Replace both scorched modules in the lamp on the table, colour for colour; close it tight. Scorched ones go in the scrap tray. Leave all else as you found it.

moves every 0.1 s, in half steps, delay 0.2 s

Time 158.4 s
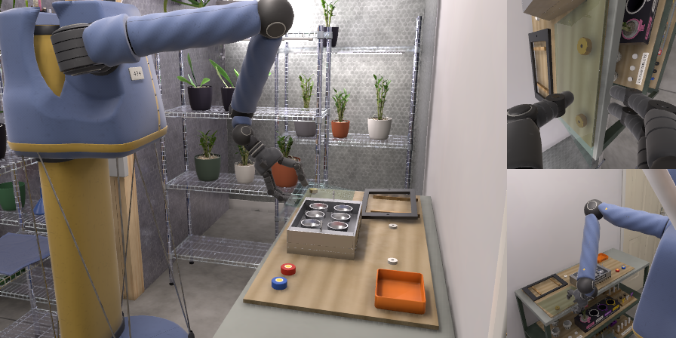C514 R532619654568571481432570519056t500460676i515539678m485539678e512474615

R501414485496496511500e483416424
R518440461494490518500e482438377
R530460442494486520500e478454349
R535470437495484522500
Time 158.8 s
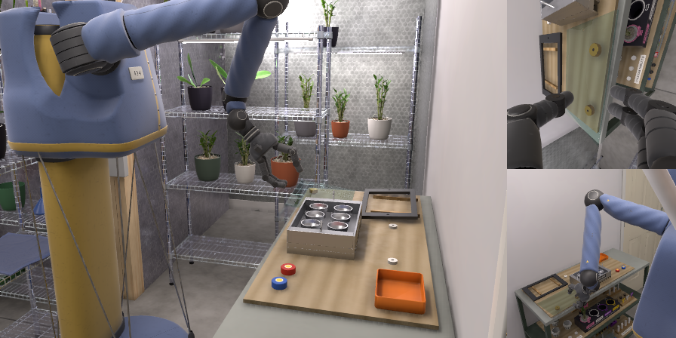C514 R530604653565574482428567515057t500460676i515539678m485539678e508457603

R534478435495484524500
R535482435495484524500
R538484430496480526500e456490358
R542484421494476530500e448490362
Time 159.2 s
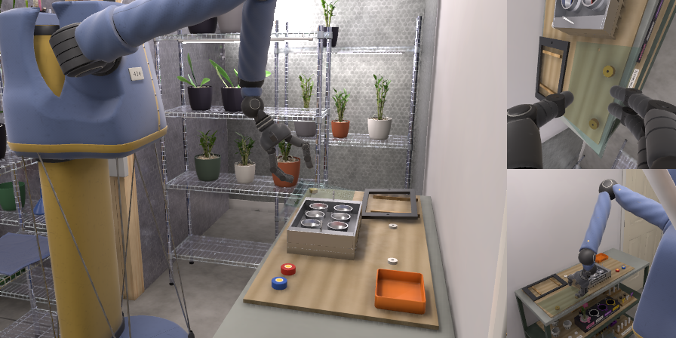C514 R538599637552584485415553501057t500460676i515539678m485539678e501451571

R548484411495474532500e445492375
R552488402498470535500e443494386
R555490397500468537500e452532386
R555492397502468534500e462560394
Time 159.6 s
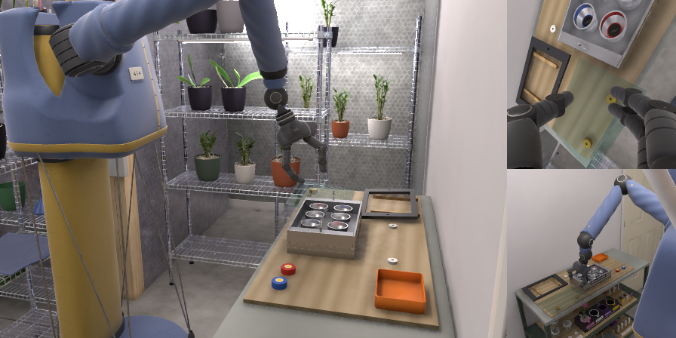C514 R548597617533594491407531482057t500460676i515539678m485539678e490448545

R552498396503470532500e474548432
R552500402502472528500
R548504413504474526500e500536482
R531518446502480518500e509554486
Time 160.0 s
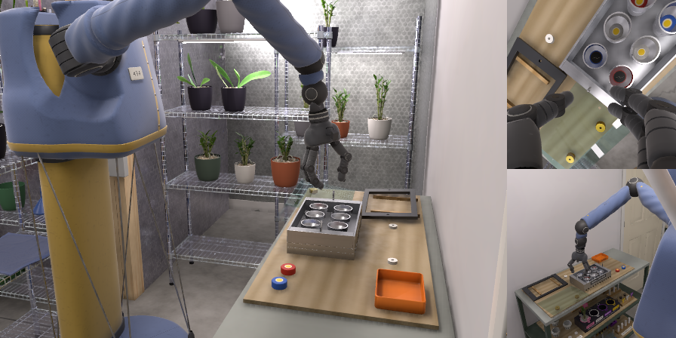C514 R559597597512599497408510463057t500460676i515539678m485539678e484456530

R514528472502488510500
R504518491499494504500
hold
hold
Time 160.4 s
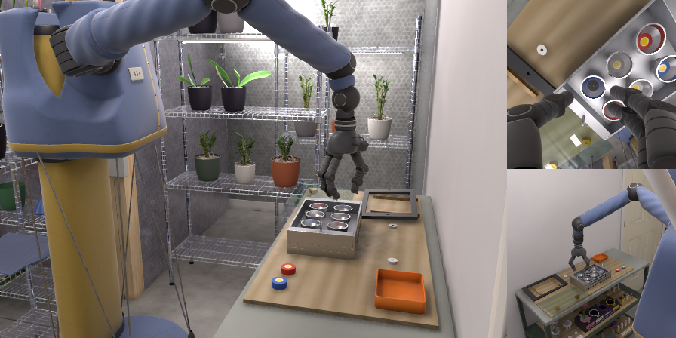C514 R565601585500600501413500451057t500460676i515539678m485539678e485464528

hold
hold
hold
hold
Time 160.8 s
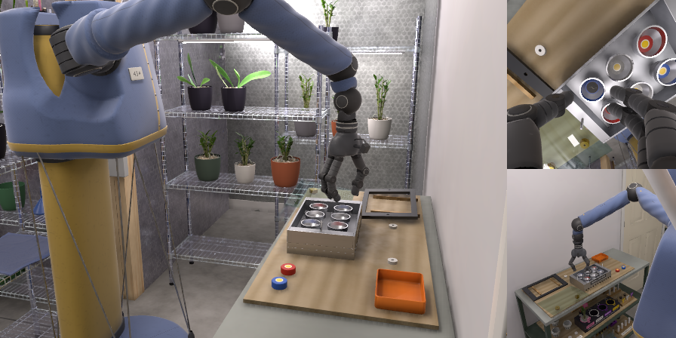C514 R565601586500600500413500451057t500460676i515539678m485539678e485463529

R499498504
hold
hold
hold
R497514503
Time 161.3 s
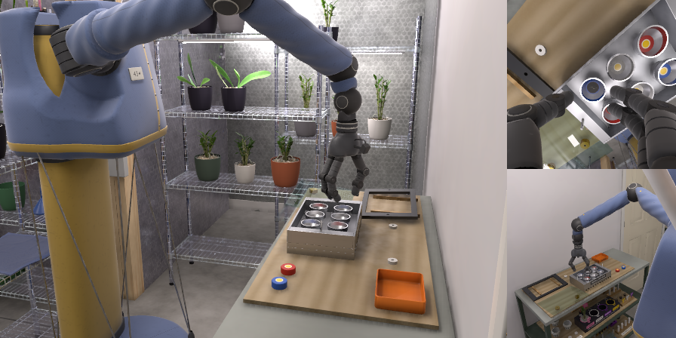C514 R565602586500600500413500451057t500460676i515539678m485539678e486464529

R496532501
R498538500502500500500
R498536502
R498530502
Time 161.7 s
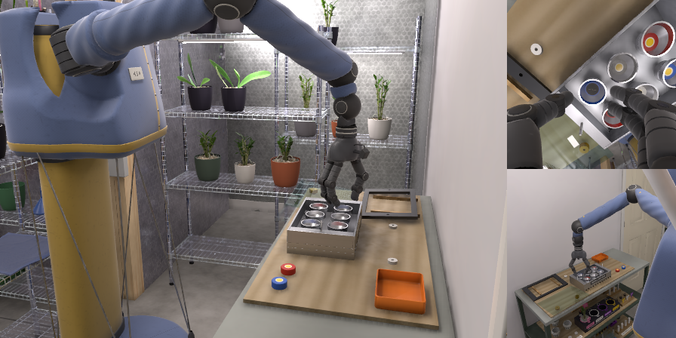C514 R565609586500600501413500451057t500460676i515539678m485539678e487468529

R498522502
R497512503
hold
hold
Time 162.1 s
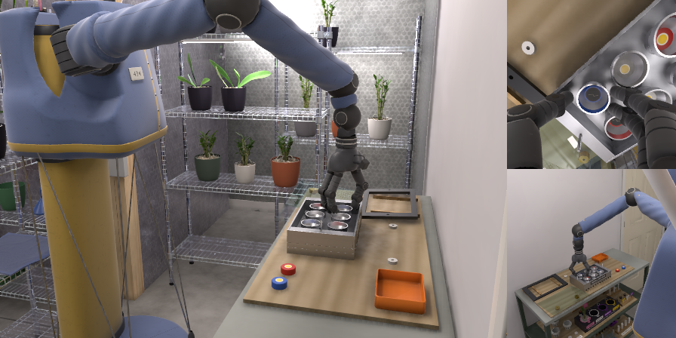C514 R564613586500600501413500451057t500460676i515539678m485539678e488471529

hold
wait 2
R500494500
hold
R498496502
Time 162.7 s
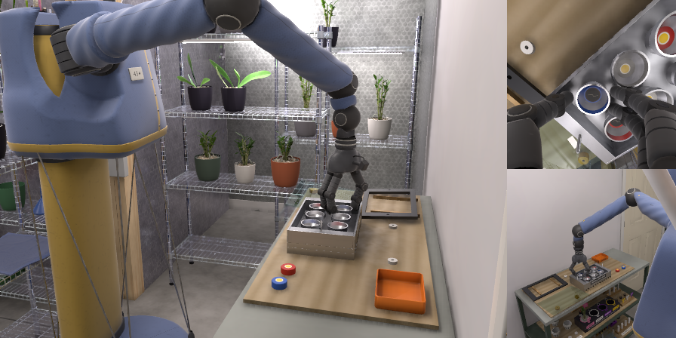C514 R564613586500600501413501451057t500460676i515539678m485539678e488471528

hold
hold
hold
Rt500504500i500496500m500496500
